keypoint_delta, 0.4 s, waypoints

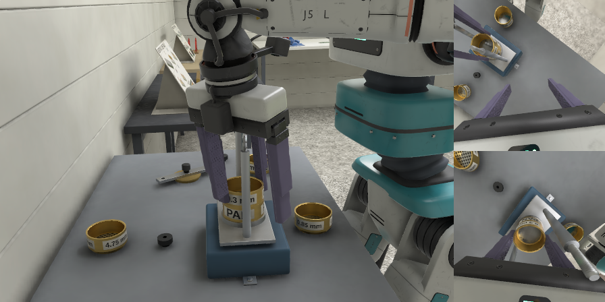R 19 345 743, 9 98 -15, 84 1 55, 78. L 22 265 538, 12 98 13, 74 0 -67, 102. Base. Camera 473, -1 34 94, 100 4 0

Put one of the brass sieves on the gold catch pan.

R500501500491500494509500506 L500500500 B500500500
